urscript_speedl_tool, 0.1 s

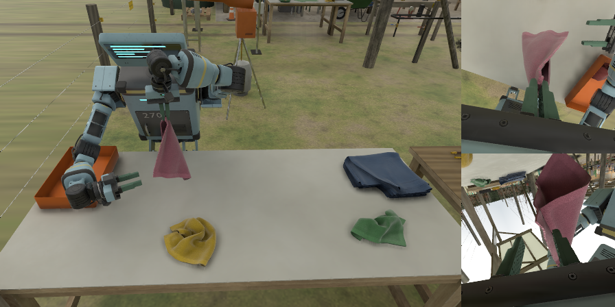R -349 732 846, 90 -4 43, -43 2 90, 45. L -234 518 952, -4 99 13, -97 -1 -23, 5. Base. Camera 931, 1 58 81, 100 -1 0

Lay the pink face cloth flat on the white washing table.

speedl(in_tool([0.002, -0.008, 0.005, -0.03, 0.01, 0.04]), a=5) # right
rq_move(150) # right
speedl(in_tool([0.000, 0.000, 0.000, 0.00, 0.00, 0.00]), a=5) # left
rq_move(255) # left
set_base([0.000, 0.000, 0.00])
